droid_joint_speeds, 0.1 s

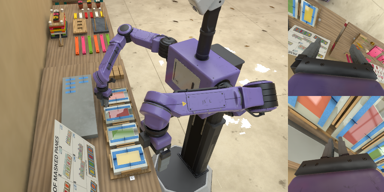R joints 93 69 67 111 -71 -84 34, 451 -312 46, 0 1 -100, -55 84 1, 18. L joints 155 35 30 76 -2 -117 54, 520 334 423, 0 0 -100, 0 100 0, 94. Torso joints 806. Base. Camera 765 673 1054, -38 -63 -68, -87 49 2

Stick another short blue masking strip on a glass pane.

[-0.04, 0.37, 0.05, -0.28, -0.01, 0.08, -1.17, 0.80, 0.01, 0.00, 0.00, 0.01, 0.00, 0.00, 0.00, 0.00, 0.001, 0.000, 0.000, 0.00]
